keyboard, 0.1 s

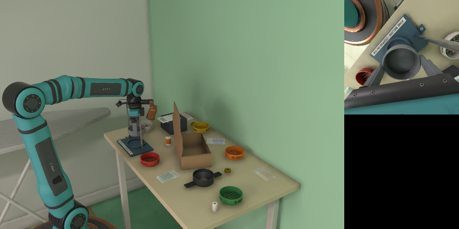R -207 774 1579, 0 100 0, 2 0 100, 91. Camera 870, -1 41 91, 100 3 0

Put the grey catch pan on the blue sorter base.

> a1 f7 s1 x6
